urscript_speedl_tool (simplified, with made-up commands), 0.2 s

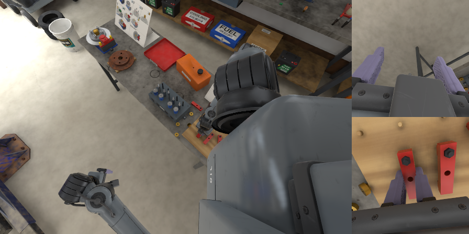R 175 991 292, 1 100 0, 71 -1 -71, 21. L -301 719 -23, 0 100 0, 9 0 100, 94. Base. Head -85 68. Camera 1021, 0 93 38, 100 0 0

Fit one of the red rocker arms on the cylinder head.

right: speedl(in_tool([0.001, -0.025, -0.095, 0.00, 0.00, 0.00]), a=5)
right: rq_move(255)
left: speedl(in_tool([0.000, 0.000, 0.000, 0.00, 0.00, 0.00]), a=5)
left: rq_move(0)
set_base([0.000, 0.000, 0.00])
set_head([0.00, 0.00])
